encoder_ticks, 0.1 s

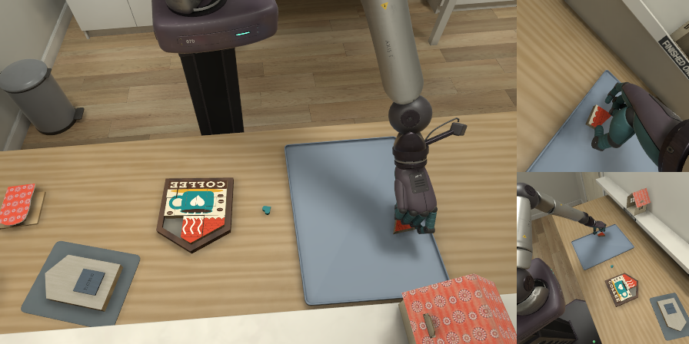R joints -61 75 -31 75 -3 11 61, 570 374 38, 0 0 -100, 100 1 0, 32, tips 15 15 108, 16 79 109, 6 43 74, -10 40 66, -22 39 60. Torso joints 814. Base. Camera 856 9 750, -55 7 -83, 19 98 -4
1349,2900,1690,2900,2009,2170,2745,32,15,15,108,16,79,109,6,43,74,-10,40,66,-22,39,60,814,0,0,2048

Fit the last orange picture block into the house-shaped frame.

1350,2906,1690,2897,2010,2167,2746,32,15,15,108,16,79,109,6,43,74,-10,40,66,-21,39,60,814,0,0,2048
